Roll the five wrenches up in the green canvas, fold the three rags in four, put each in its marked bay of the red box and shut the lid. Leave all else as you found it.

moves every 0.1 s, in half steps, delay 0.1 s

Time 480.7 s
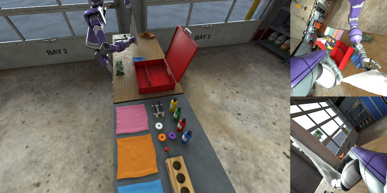C550 R452675649467520592594499534013t516527625i515567625m506544574r490540566e396655542 L458606665543590499502500600000t510454621i520449624m506455563r490457556e383548734

hold
hold
hold
hold
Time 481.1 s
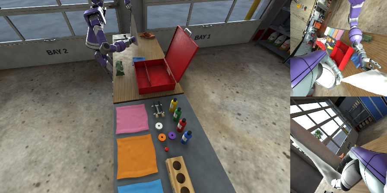C550 R452675649467520592594499534013t516527625i515567625m506544574r490540566e396655542 L458606665543590499502500600000t510454621i520449624m506455563r490457556e383548734

hold
hold
hold
hold
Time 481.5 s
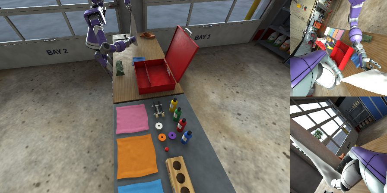C550 R452675649467520592594499534013t516527625i515567625m506544574r490540566e396655542 L458606665543590499502500600000t510454621i520449624m506455563r490457556e383548734

hold
hold
hold
hold
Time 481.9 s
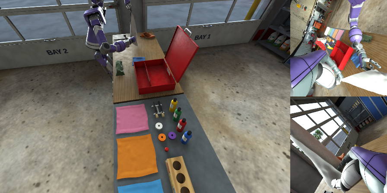C550 R452675649467520592594499534013t516527625i515567625m506544574r490540566e396655542 L458606665543590499502500600000t510454621i520449624m506455563r490457556e383548734

hold
hold
hold
hold
